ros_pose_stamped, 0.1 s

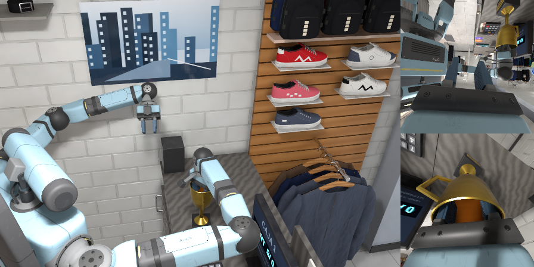R 618 -260 1105, 0 0 -100, 14 99 0, 49. L 653 33 1275, -55 -45 -70, 58 -82 6, 34. Camera -337 -862 2118, 70 46 -54, 55 -83 2
right_pose: {position: {x: 0.6182, y: -0.2599, z: 1.1054}, orientation: {x: -0.072, y: -0.997, z: -0.001, w: 0.001}}
right_gripper: {position: 0.0494}
left_pose: {position: {x: 0.6526, y: 0.0328, z: 1.2745}, orientation: {x: 0.884, y: 0.267, z: -0.356, w: 0.144}}
left_gripper: {position: 0.0344}

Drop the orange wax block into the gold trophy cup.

right_pose: {position: {x: 0.6173, y: -0.2595, z: 1.1334}, orientation: {x: -0.072, y: -0.997, z: 0.000, w: 0.000}}
right_gripper: {position: 0.0505}
left_pose: {position: {x: 0.6520, y: 0.0331, z: 1.2753}, orientation: {x: 0.884, y: 0.267, z: -0.356, w: 0.144}}
